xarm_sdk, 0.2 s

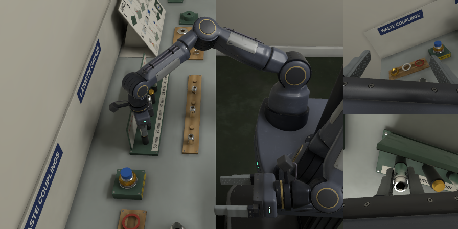R 591 -37 88, 0 0 -100, 37 -93 0, 25. L 322 343 321, 98 -7 -21, -15 -89 -43, 110. Base. Camera 373 743 1047, 9 -66 -74, -100 -8 -5
right.set_servo_cartesian([591.0, -37.0, 88.2, -179.9, 0.1, 21.7])
right.set_gripper_position(189)
left.set_servo_cartesian([321.9, 342.6, 321.2, -115.9, -61.7, -70.8])
left.set_gripper_position(850)
base.move(0.0, 0.0, 0.0)

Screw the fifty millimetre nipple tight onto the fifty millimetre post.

right.set_servo_cartesian([590.9, -36.8, 88.4, -179.9, 0.2, 21.8])
right.set_gripper_position(126)
left.set_servo_cartesian([322.0, 342.6, 321.2, -115.8, -61.7, -70.9])
base.move(0.0, -0.1, 0.0)
